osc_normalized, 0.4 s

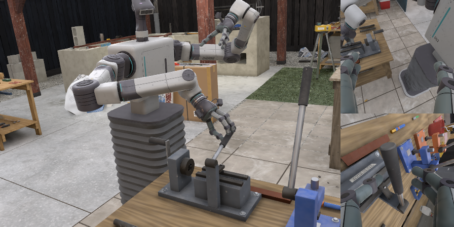R 623 -338 243, 72 -14 -68, 61 -33 72, 50, tips 0 -34 146, 12 33 147, -12 33 147. L 380 58 515, -31 -72 -62, -92 40 -1, 126, tips 0 75 145, 12 -74 147, -12 -74 147. Camera 1112 -1353 704, -55 77 -31, 83 56 -9

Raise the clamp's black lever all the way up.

[0.122, 0.008, -0.046, -0.112, -0.028, 0.066, 0.20, 0.000, 0.000, 0.000, 0.000, 0.000, 0.000, 0.000, 0.000, 0.000, 0.002, 0.002, -0.001, 0.000, 0.000, 0.000, -1.00, 0.000, 0.000, 0.000, 0.000, 0.000, 0.000, 0.000, 0.000, 0.000]
